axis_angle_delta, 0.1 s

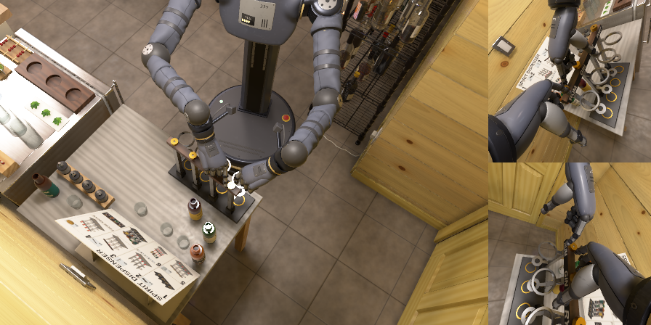R 666 25 281, 0 -1 -100, 73 68 0, 75, tips 15 -12 123, 10 112 120, 6 43 74, -10 40 66, -21 39 60. L 683 140 289, -1 -1 -100, -45 89 0, 66, tips 15 12 123, 23 -93 126, 6 -44 74, -10 -40 66, -21 -39 60. Base. Camera 1161 193 1463, -41 -7 -91, -26 96 4

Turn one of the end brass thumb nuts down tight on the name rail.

right position: -1.5 1.0 0.1; rotation: 0.17 0.03 0.98 3.9; gripper: 6.9; thumb: 0.0 0.0 0.0; index: 1.6 -1.2 0.6; middle: 0.0 0.0 -0.1; ring: 0.0 0.0 0.0; little: -0.1 0.0 -0.1
left position: 1.1 -0.3 -0.2; rotation: 0.17 -0.24 0.96 1.7; gripper: 8.0; thumb: 0.0 0.0 0.0; index: -1.4 -2.8 -1.3; middle: 0.0 0.0 0.1; ring: 0.0 0.0 0.0; little: 0.0 0.0 0.0
base: 0.0 0.0 0.0
